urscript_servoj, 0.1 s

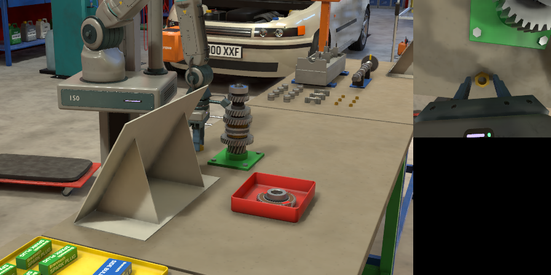R joints -63 46 2 124 -5 10 -17, 221 360 819, -2 0 -100, 100 -6 -2, 50. Torso joints 592. Base. Camera 2010 658 1420, -94 -14 -30, -15 99 1
servoj([-1.1065, 0.7977, 0.0406, 2.1708, -0.0832, 0.1808, -0.2960])
rq_move(140)
set_torso([0.592])
set_base([0.000, 0.000, 0.0000])

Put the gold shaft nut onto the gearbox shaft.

servoj([-1.1075, 0.8115, 0.0381, 2.1685, -0.0845, 0.1690, -0.2954])
set_base([0.000, 0.000, -0.0002])
